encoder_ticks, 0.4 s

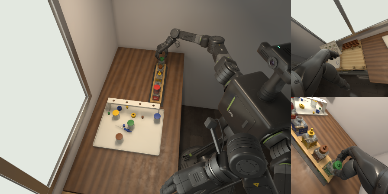R joints 114 117 -115 61 114 -61 -58, 162 -762 128, -1 3 -100, 100 -8 -1, 27, tips 15 24 124, 24 65 125, 7 66 125, -10 40 66, -22 39 59. L joints 110 39 -55 87 74 -112 40, 477 235 561, 0 0 -100, -100 0 0, 96, tips 15 12 123, 21 -106 124, 4 -106 125, -13 -107 122, -28 -104 102. Torso joints 352. Base. Camera 618 339 1154, -17 -59 -79, -96 28 0
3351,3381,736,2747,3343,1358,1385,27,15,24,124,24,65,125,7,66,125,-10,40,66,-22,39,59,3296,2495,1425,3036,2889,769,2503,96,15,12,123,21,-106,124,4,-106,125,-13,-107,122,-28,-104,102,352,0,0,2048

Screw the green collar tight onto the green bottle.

3344,3385,739,2758,3337,1372,1407,10,16,36,122,23,60,124,6,60,123,-10,40,61,-20,40,56,3296,2495,1425,3036,2889,769,2503,96,15,12,123,21,-106,124,4,-106,125,-13,-107,122,-28,-104,102,352,0,0,2048
